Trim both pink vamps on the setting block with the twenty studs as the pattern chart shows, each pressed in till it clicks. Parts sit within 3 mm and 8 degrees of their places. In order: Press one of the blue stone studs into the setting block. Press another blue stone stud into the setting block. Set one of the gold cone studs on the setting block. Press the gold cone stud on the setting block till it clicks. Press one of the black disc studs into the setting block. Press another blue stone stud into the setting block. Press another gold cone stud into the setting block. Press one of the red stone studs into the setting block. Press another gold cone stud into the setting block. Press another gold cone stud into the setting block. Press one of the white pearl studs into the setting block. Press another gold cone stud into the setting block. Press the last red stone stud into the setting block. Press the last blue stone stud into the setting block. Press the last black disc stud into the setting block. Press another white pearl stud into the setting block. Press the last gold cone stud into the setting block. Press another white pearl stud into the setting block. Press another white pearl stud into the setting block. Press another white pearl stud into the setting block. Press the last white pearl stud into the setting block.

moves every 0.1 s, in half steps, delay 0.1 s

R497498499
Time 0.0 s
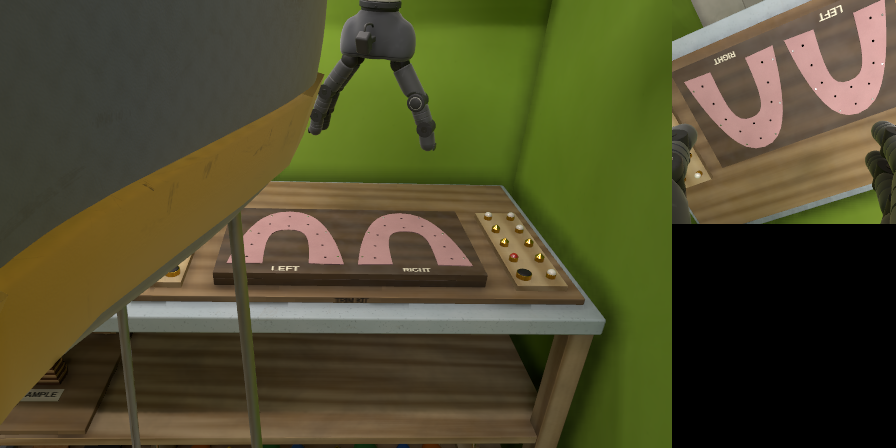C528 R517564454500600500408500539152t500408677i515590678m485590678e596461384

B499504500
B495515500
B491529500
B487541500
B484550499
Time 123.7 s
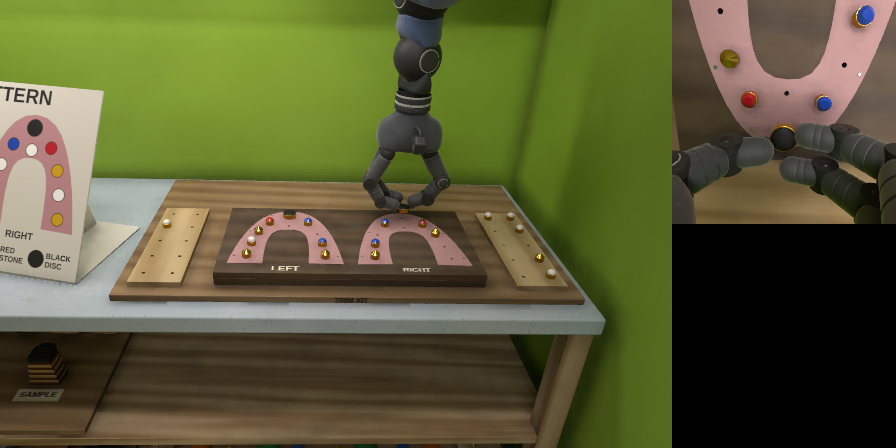C528 R535605470500600500400500498010t500480659i515518660m485507659e560461380

R497498499
hold
hold
R496498497
R496500497
R496504497
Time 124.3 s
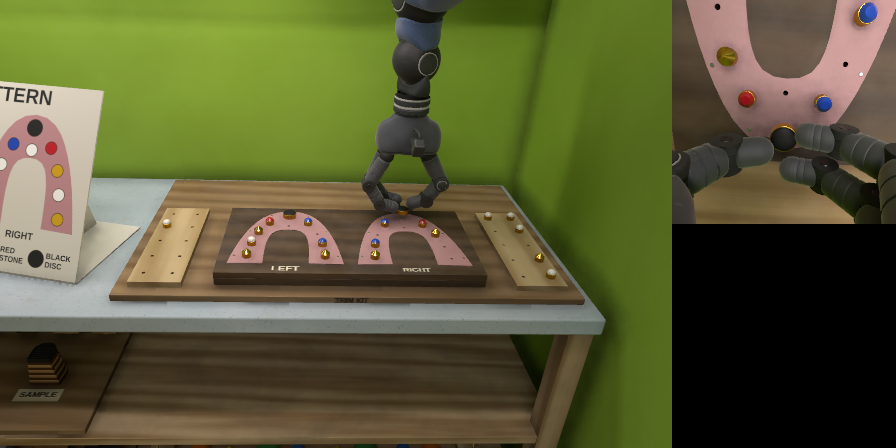C528 R534606470500600500400500497010t500480659i515518660m485507659e559462380

R497506499
R497504499
hold
hold
hold
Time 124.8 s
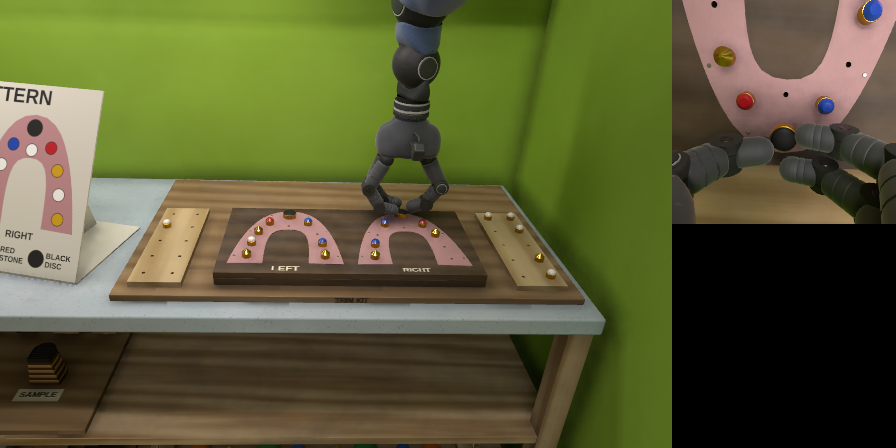C528 R534608470500600500400500497010t500480659i515518660m485507659e559463380

R497500499t500506497i500494497m500497499
R497504499t500511494i500490495m500493496
R497508499t500516491i500486493m500490494
R497506499
R495506498t500516491i500483492m500494497
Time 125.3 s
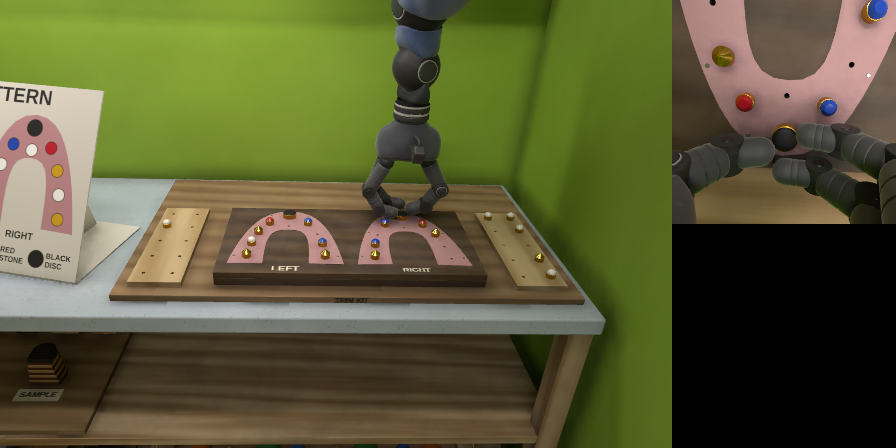C528 R535609470500600500400500497007t500481659i515519661m485502656e559464381

R495510498m500498500
hold
R495512498
hold
Ri500484493
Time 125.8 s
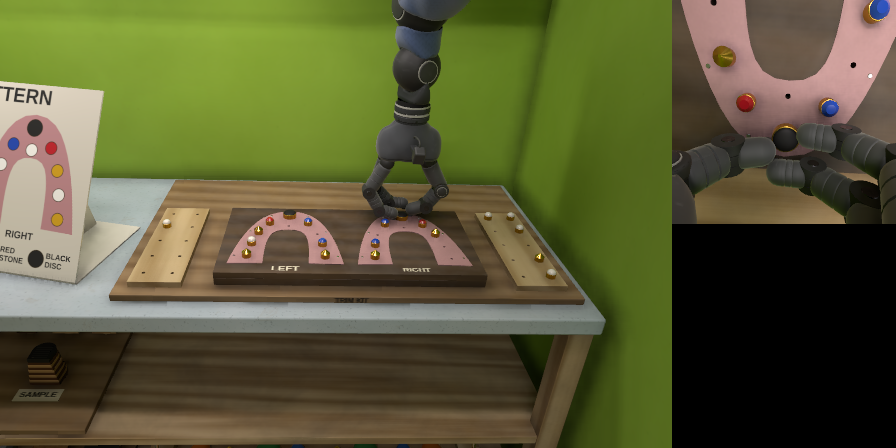C528 R535609470500600500400500497004t500482659i515519660m485497654e558464381

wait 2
R493506499t500508496i500491497
R493502499t500499500i500499500
R493498499t500498500i500501500m500502500
R495492498t500497500i500503500m500503500e496496506
R496478497t500497500i500505500m500505500
R501466497502498499500t500493499i500508500m500514502
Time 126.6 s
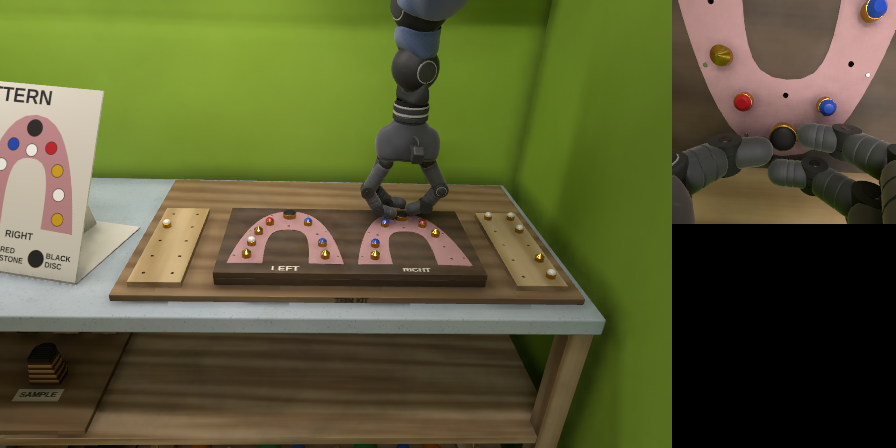C528 R534608470500600500400500497008t500479659i515520661m485499654e558464381

R524468495500490500500t500497500i500505500m500520504
R551476495500480500500i500501500m500519505
R578486495500472500500t500501500i500497500
R596494495500468500500m500506502
R601498493499466498500m500503501e504490498
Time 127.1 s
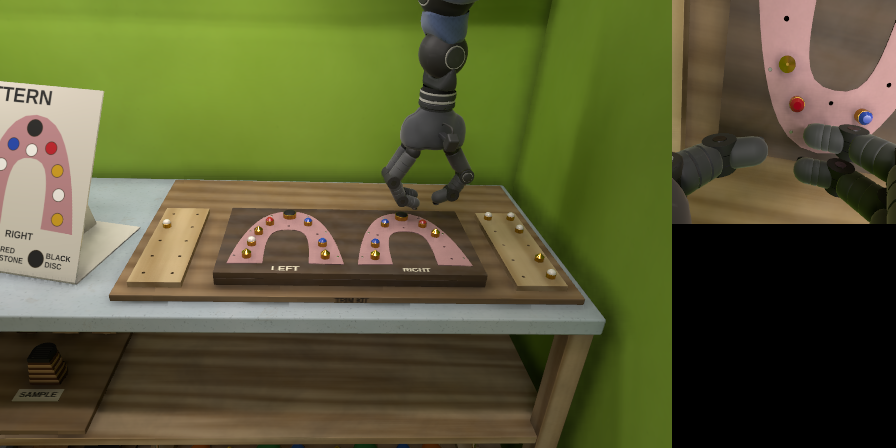C528 R547603469500600500402500481024t500475659i515524661m485520659e562458378

R601496493499466498500e499488503
R601494493500466500500
R599494494502466499500
R592500493501468497500e496524500
R581506493501468497500e491534504
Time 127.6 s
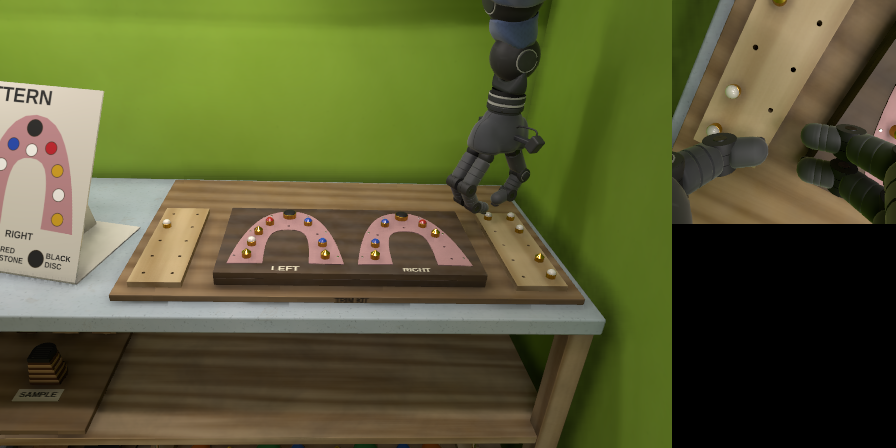C528 R572603468499600500411499454024t500475658i515523660m485522660e564455376

R559518493499472498500e481536511
R540522496501478497500e481538516
R517520498501486497500e483540511
R504514498502492499500e487536509
Re488524508
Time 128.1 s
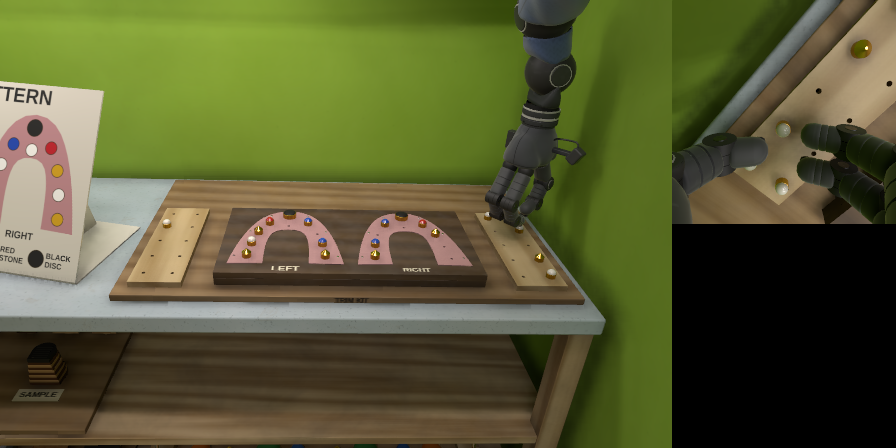C528 R588608468500600500424500435024t500475658i515523660m485522660e563461377

hold
hold
R496498497
hold
hold
R496508497t500505500i500494499m500495500
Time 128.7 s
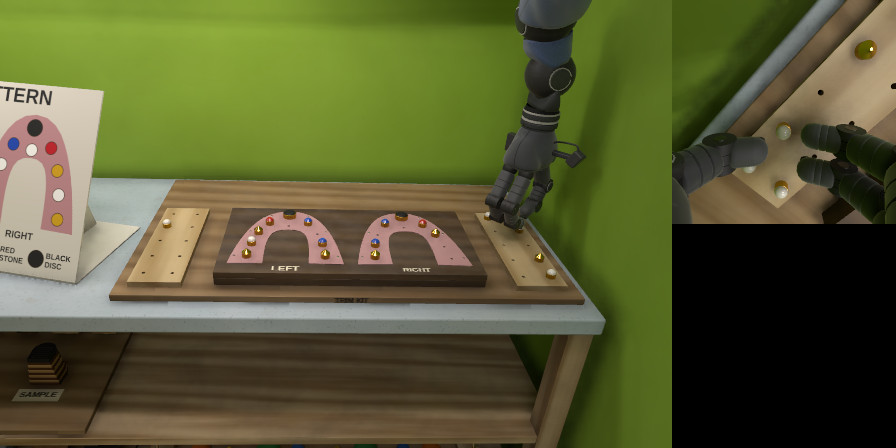C528 R588609468500600500425500434024t500475658i515523660m485522660e563463376

R496518497
R496518497t500505500i500495500
R497510499t500503500i500495500m500495500
Rt500503500i500495500m500495500
Rt500503500i500495500
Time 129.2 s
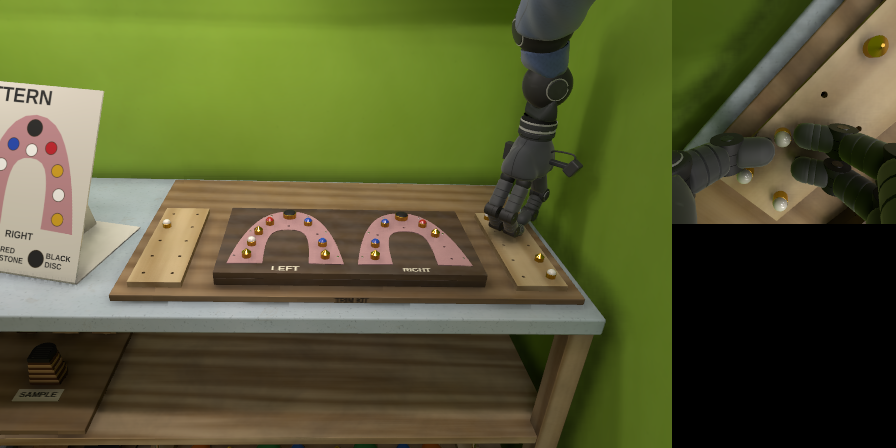C528 R587613468500600500425500434012t500481659i515516660m485516660e561466377

Rt500504500i500495500m500495500
Rt500504500i500495500m500495500
Rt500499500i500500499
Ri500500499m500495500
Rt500502498i500497498m500500499
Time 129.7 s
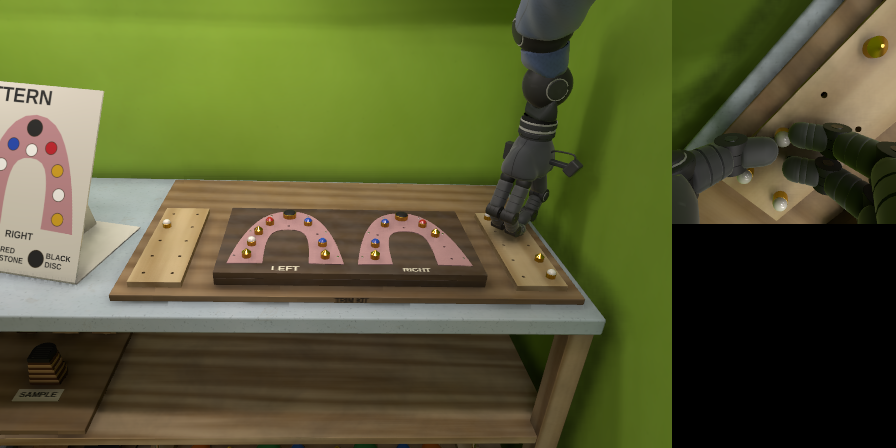C528 R588613468500600500425500434005t500483659i515513661m485509660e561466377

hold
hold
Rt500503499m500501500
hold
R498496496
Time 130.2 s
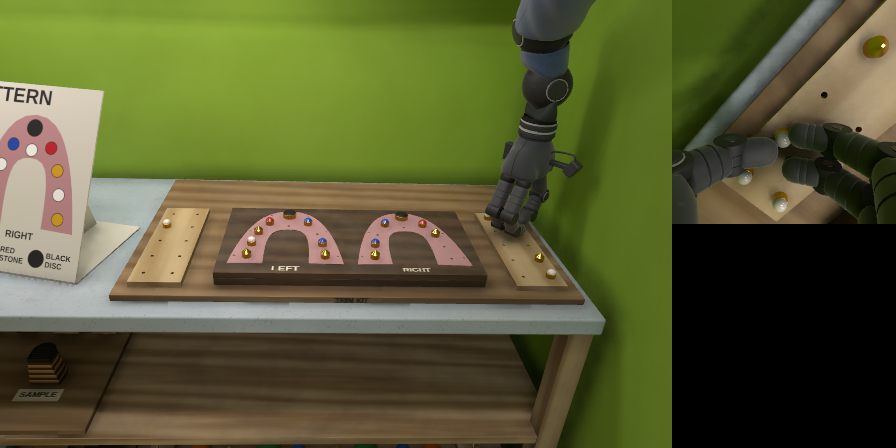C528 R588613468500600500425500434005t500483659i515513660m485509659e561466377

hold
hold
hold
R496478497
R496460497
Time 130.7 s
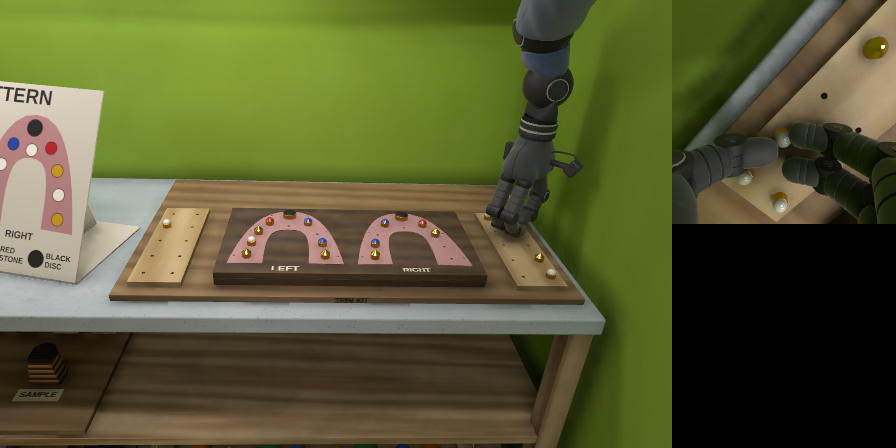C528 R588613467500600500425500434005t500483659i515513661m485509659e561466377

R488448493
R472450485
R450460471
R429474459
R417486454
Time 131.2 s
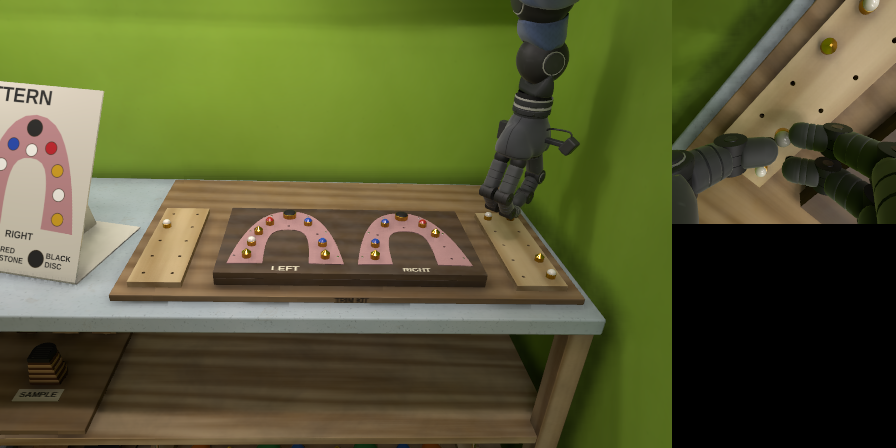C528 R580602463500600501425501434005t500483659i515513661m485509659e568457370

R416494452498500501500
R414498453
R416498452e512498483
R422500456
R431504460
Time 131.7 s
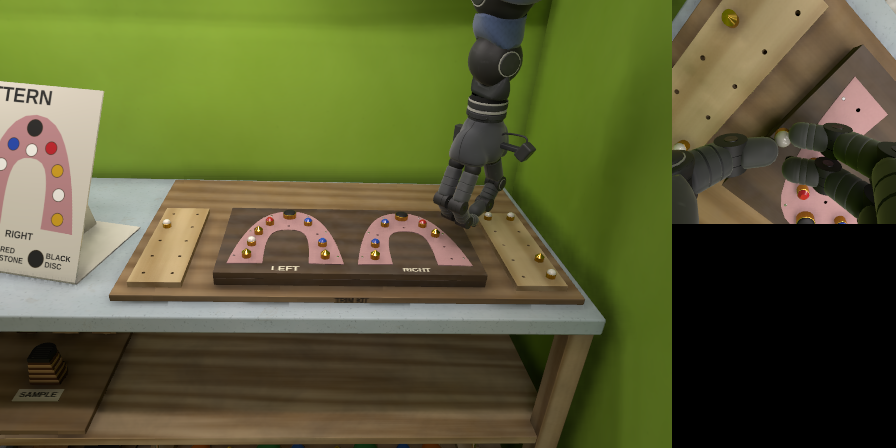C528 R559601450501600501425501434005t500483659i515513661m485509659e575453361

R446512471
R461518479
R478518486
R490512494
hold
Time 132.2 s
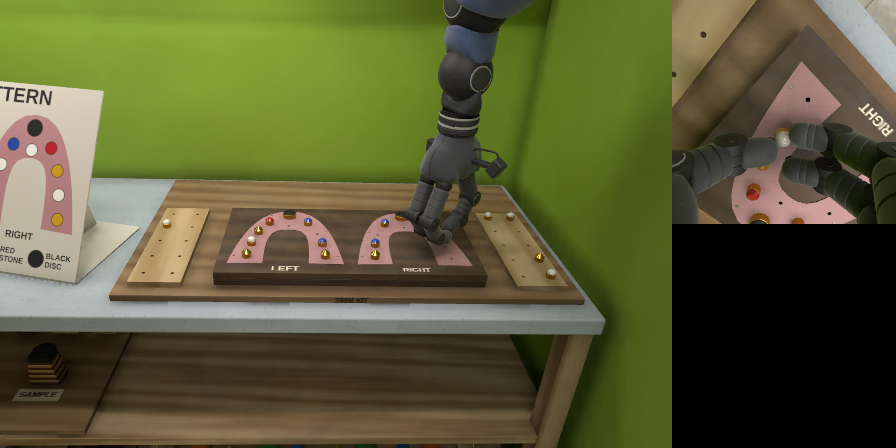C528 R548606444500600500425500434005t500483659i515513661m485509659e576456359

R497498499
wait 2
R497498499
R497500499
R497504499
R497506499
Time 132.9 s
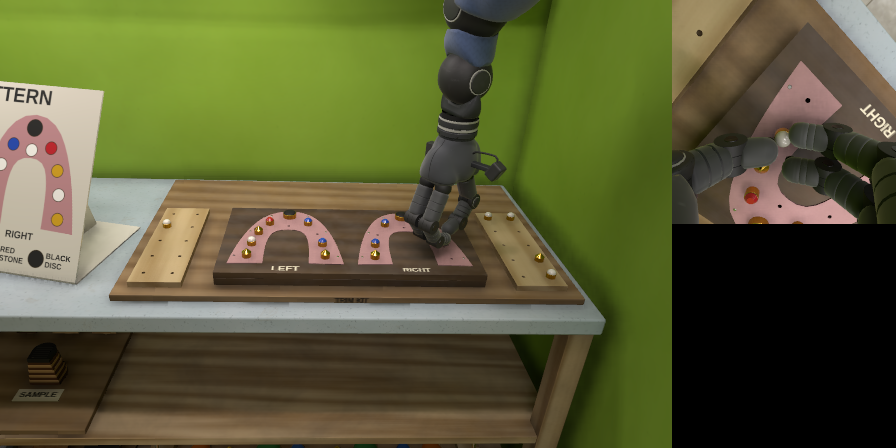C528 R548607444500600500425500434005t500483659i515513661m485509659e576456360

R497504499
hold
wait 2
R497500499t500505498i500493496m500497499
R497504499t500510495i500489494m500494497
R497506499t500515491i500485491m500490494
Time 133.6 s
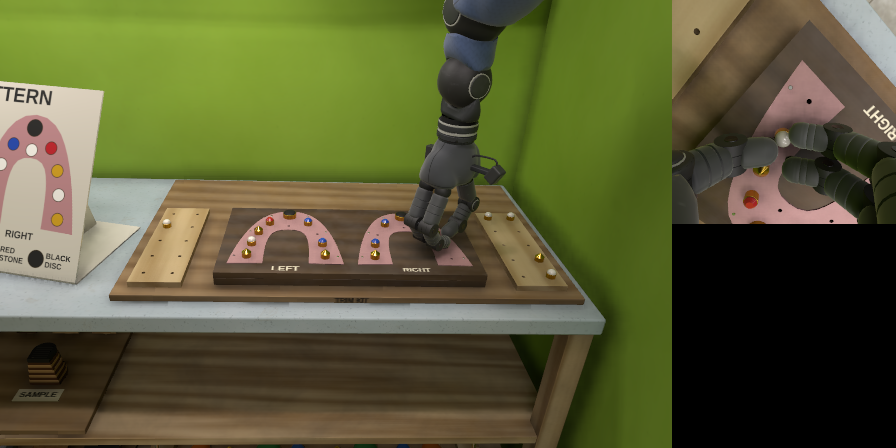C528 R548608444500600500425500434005t500484659i515513661m485509659e576457360

R496506497m500492495
R496508497t500515491i500483491
R496510497m500498500
R496510497
R496512497
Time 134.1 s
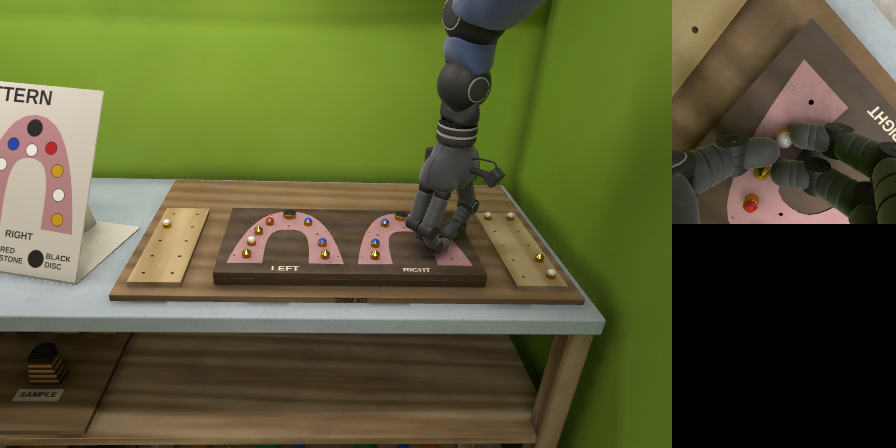C528 R548609445500600500425500434000t500485659i515514660m485500654e575458360

hold
Rt500516491i500484493
hold
R496510495
Rt500512493i500488495
R496506495t500504498i500495499
R496502495t500499500i500501500m500501500
R496498495t500498500i500502500m500502500
R496492495t500496500i500504500m500504500
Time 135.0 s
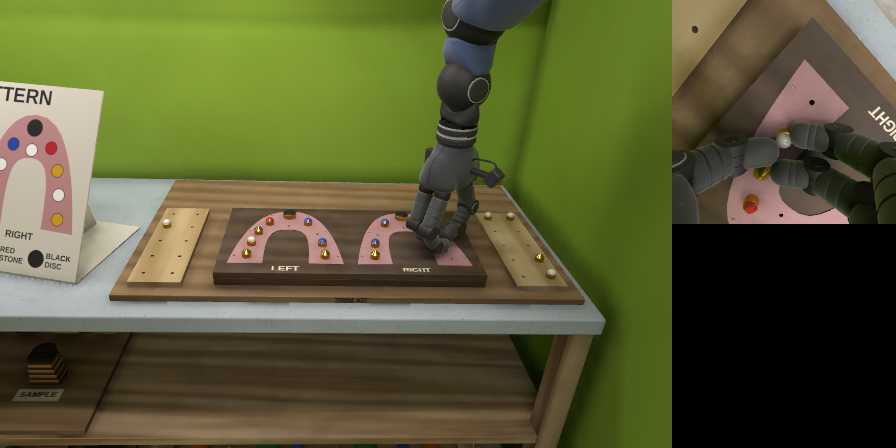C528 R548609445500600500425500434000t500484659i515514661m485500654e575459361

R496478497t500495500i500505500m500505500e501488502
R501464497t500491500i500509500m500517504
R521466498t500494500i500506500m500517505
R547476497t500497500m500515505
R575486494m500508503
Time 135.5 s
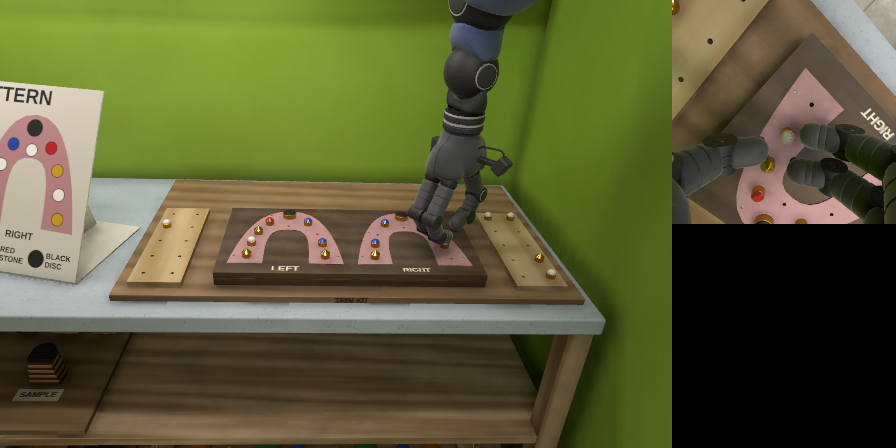C528 R552604444500600500425500434021t500475659i515523661m485516658e577455359

R592494493m500504501
R597496493e508500485
R595496493m500502500e505498491
R589500494m500501500
R577506493
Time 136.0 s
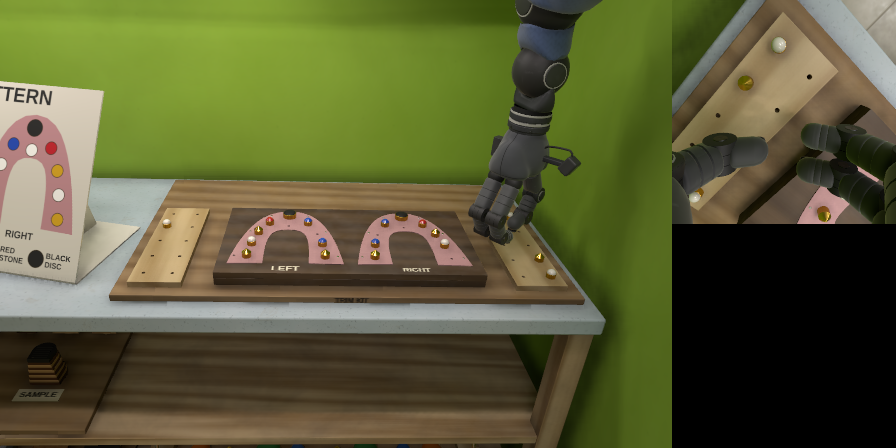C528 R576603443499600500425499434024t500476659i515523661m485522660e580453354

R555516495
R536522496
R517520498
R506512499
hold
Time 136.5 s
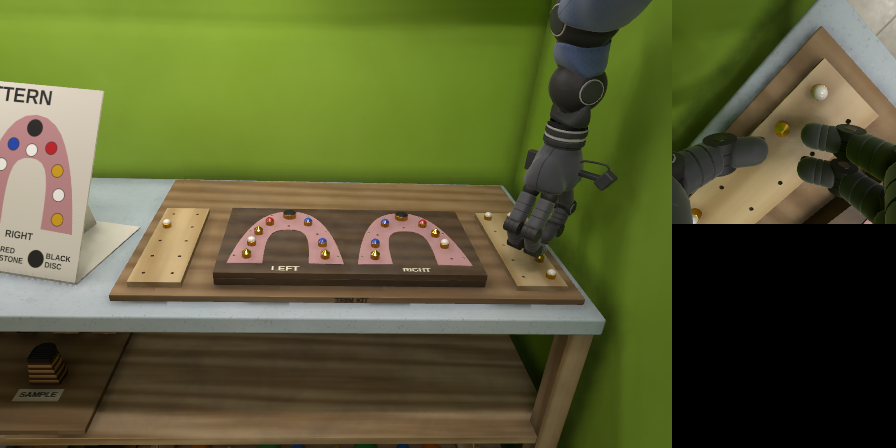C528 R588608442499600500425499434024t500476659i515523661m485522660e580456353

R496500497
hold
hold
R497508499t500505499i500495499m500496500
R497520499i500494499m500495500
R496520497t500505499
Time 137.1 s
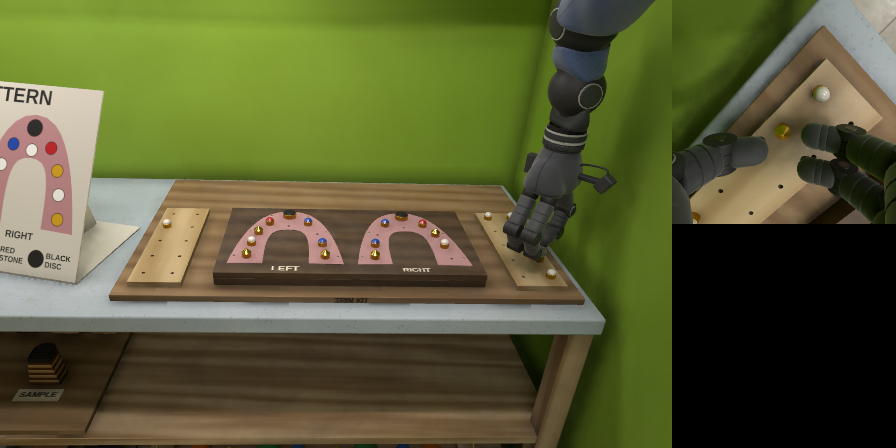C528 R588610442500600500425500434023t500476659i515522661m485522660e579458354

R497510499t500503500i500495500m500495500
Rt500503500i500495500m500495500
Ri500495500m500495500
Rt500503500i500495500m500495500
Rt500504500i500495500m500495500
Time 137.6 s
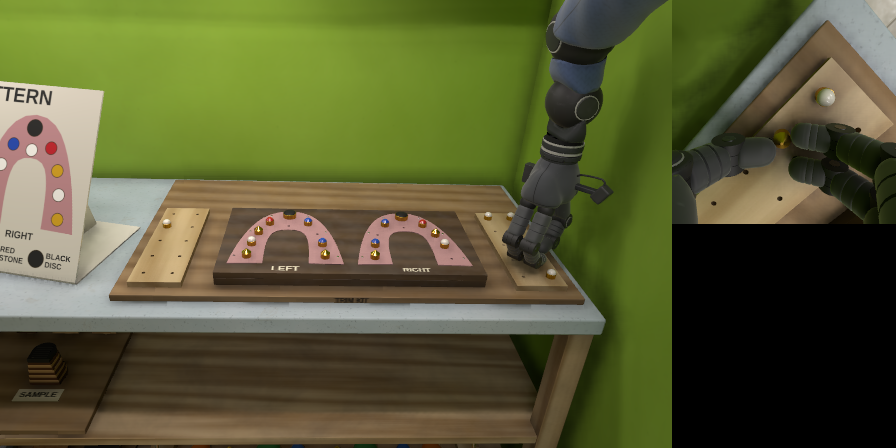C528 R588613442500600500425500434010t500482658i515515660m485515660e578460354

Rt500499500i500500501m500495500
R497498499i500500499m500495500
Rt500502498i500498498m500500499
Rt500503499i500497498m500500499
Ri500497499
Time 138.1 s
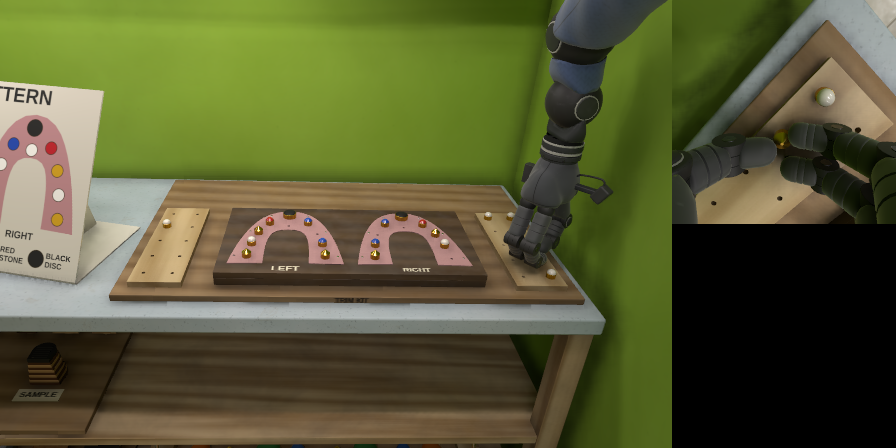C528 R588613442500600500425500434005t500482658i515512660m485508660e578460355

hold
R497494499
R497480499
R495462498
R485448496
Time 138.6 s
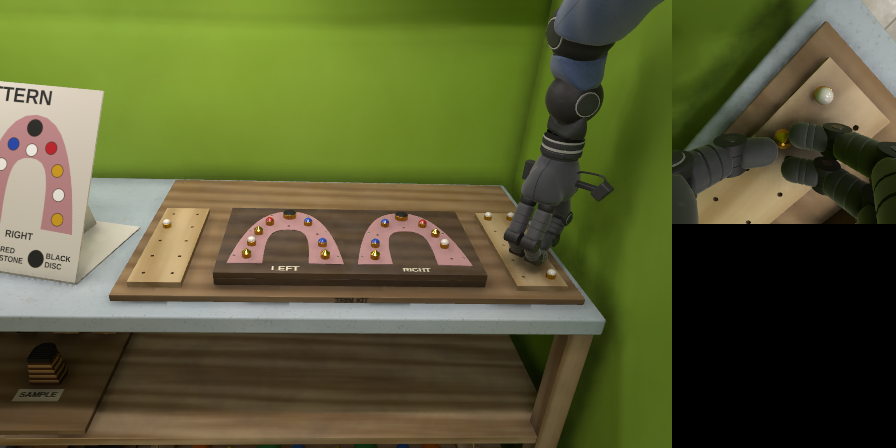C528 R588611442500600500425500434005t500483659i515513661m485509659e579459354

R467446492e508468494
R437458489
R410474484
R397490481
R397496481
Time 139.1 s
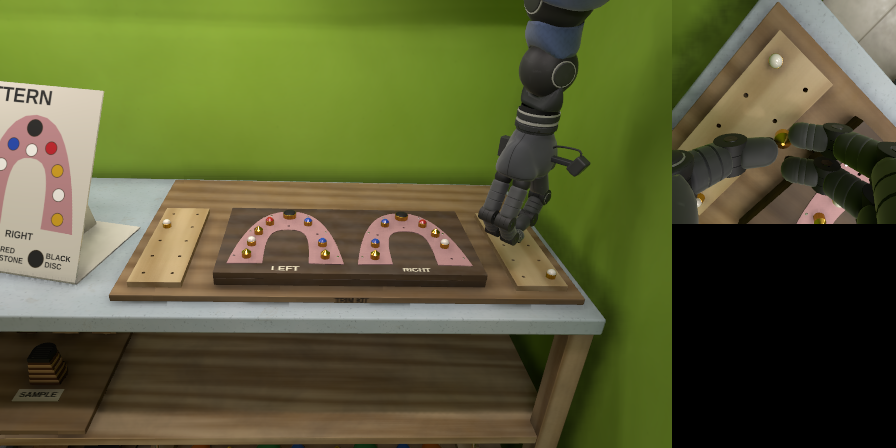C528 R573601439500600500425500434005t500483659i515513661m485509659e582451350

R404500482
R416504483e493508512
R433510486
R451516491
R472516494
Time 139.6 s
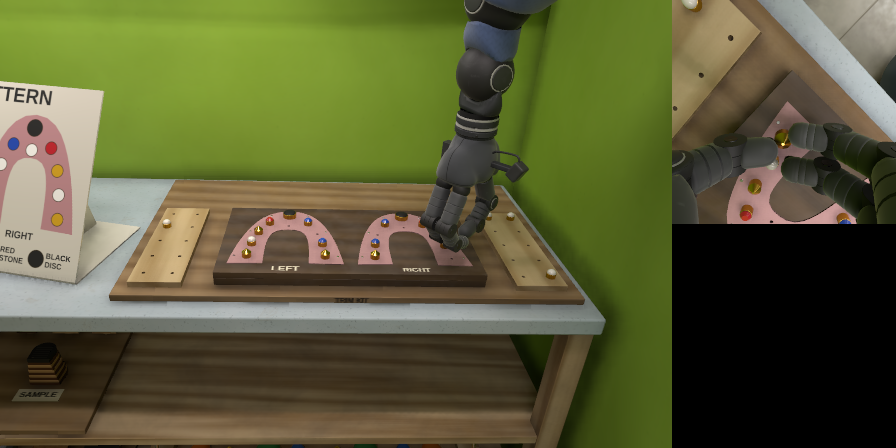C528 R553603436500600500425500434005t500483659i515513661m485509659e581453351

R487514495
R495506498
hold
hold
hold
R499498498
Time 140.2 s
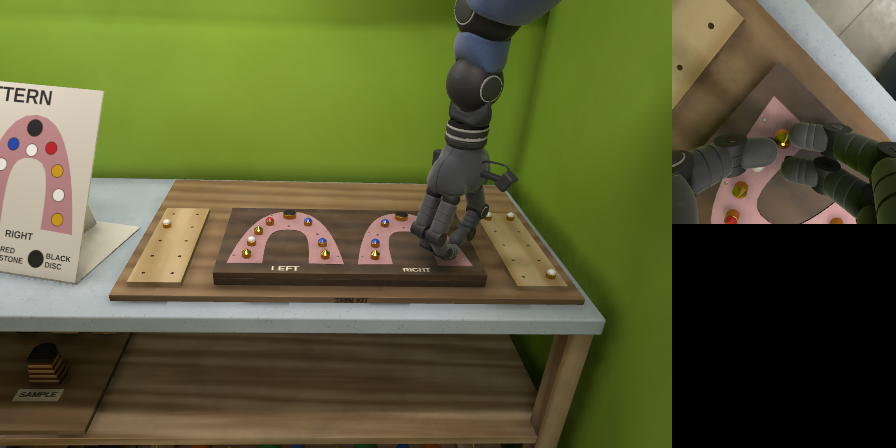C528 R549606435500600500425500434005t500483659i515513661m485509659e580455352

R500500500
R500504500
R497506499
hold
hold
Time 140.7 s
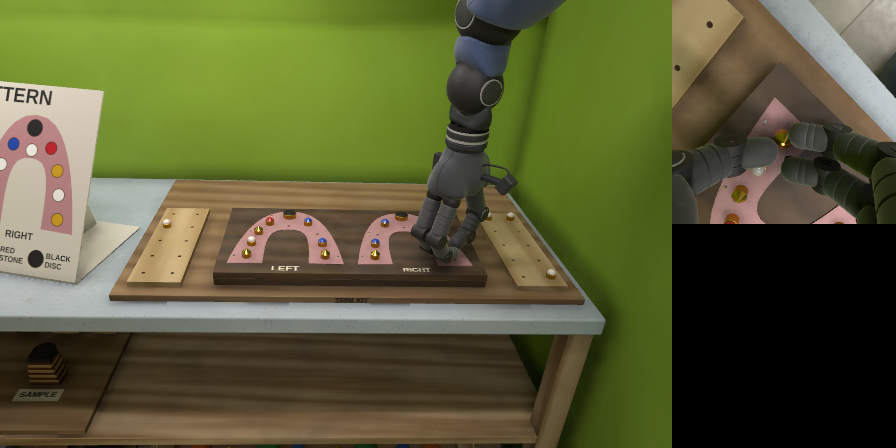C528 R550608435500600500425500434005t500483659i515513661m485509659e580456353

hold
R497502499t500505498i500494497m500498499
R497506499t500510495i500490495m500494497
R497508499t500515491i500486492m500490494
R497506499i500485492m500492495
R496508497t500515491i500484491m500494497
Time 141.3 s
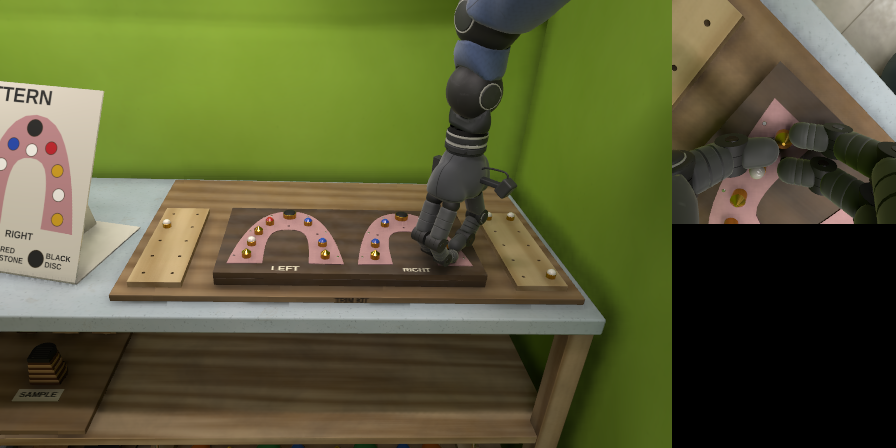C528 R550609435500600500425500434003t500484659i515513661m485506658e580457353

R496512497i500483491
Rm500499500
Rt500514492
Rt500515491i500484493m500499500
R496510495
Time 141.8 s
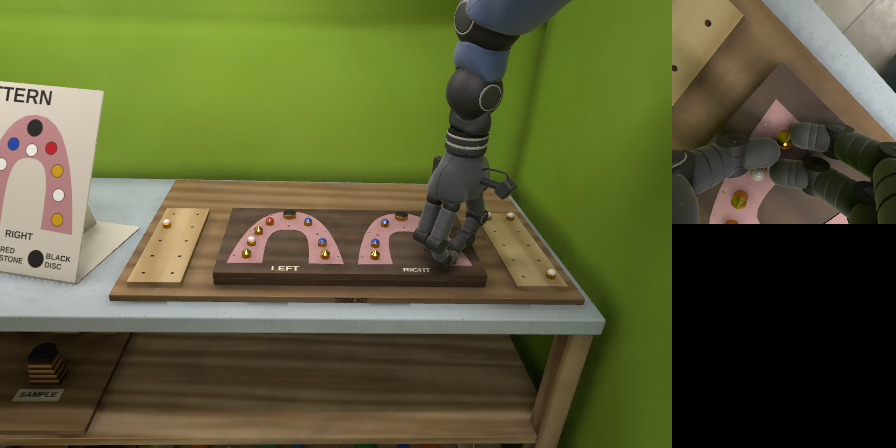C528 R550609435500600500425500434000t500485658i515514660m485499655e580457353

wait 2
R496506495t500508496i500491497
R494502496t500500501i500499500m500501500
R494500496t500498500i500501500m500502500
R496494497t500497500i500503500m500503500
R496478497t500496499i500505500m500504500
R501464497t500492500i500508500m500514502
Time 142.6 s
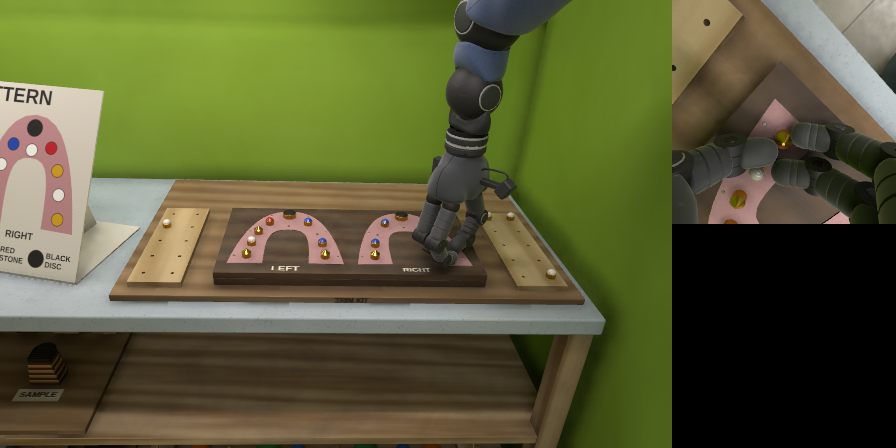C528 R550609435500600500425500434003t500483659i515515661m485501655e580457353

R520466495i500507500m500518504e508480489
R545476491m500516504e509484487
R573486489t500499500m500511503e513492476
R590494487i500500499e513498476
R596498486m500503501e512500474
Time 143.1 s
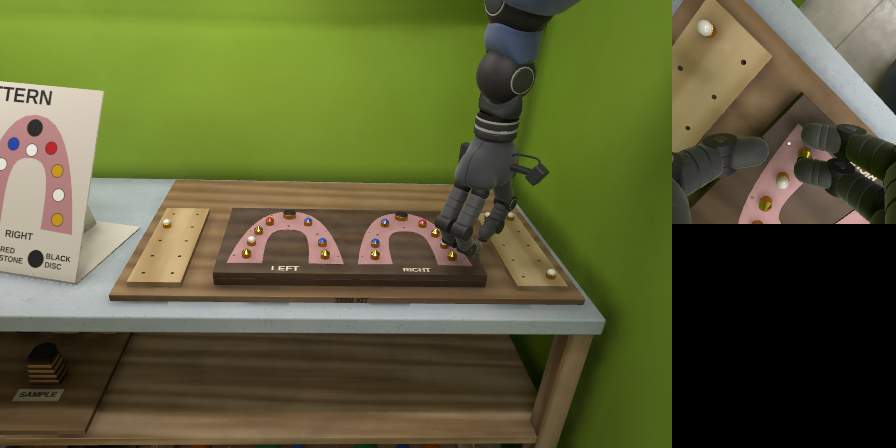C528 R562603433500600500425500434023t500476658i515523661m485520659e583452348

R593498485e509500482
R584500485
R573504489
R556514491
R535522494
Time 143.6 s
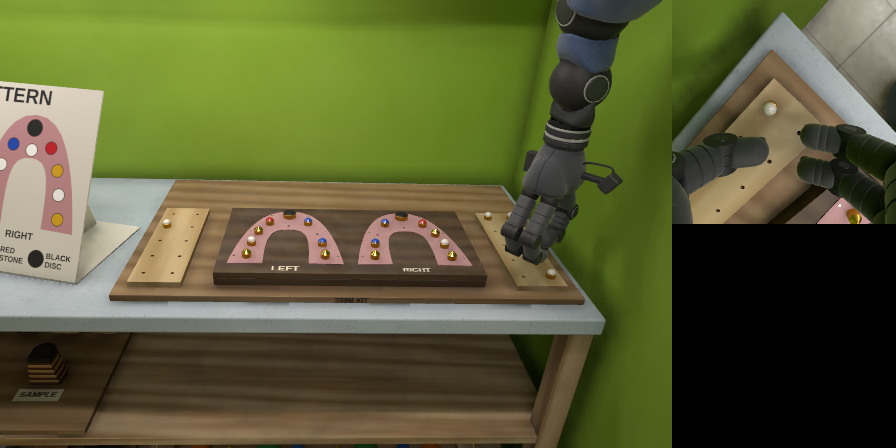C528 R585604430499600500425499434023t500476658i515522660m485522660e586452342

R516522497
R505514497
R499506498
R497498499
hold
